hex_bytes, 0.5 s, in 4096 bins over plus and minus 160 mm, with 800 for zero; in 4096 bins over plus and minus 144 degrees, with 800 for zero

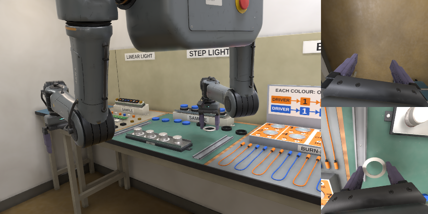R 220 372 1193, 1 100 0, -90 1 43, 65. L -384 318 894, 0 100 0, -78 0 -63, 94. Base. Camera 450, -1 21 98, 100 6 0

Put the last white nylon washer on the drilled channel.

C37CEE7F58008008005A7800800800800800800000800800800
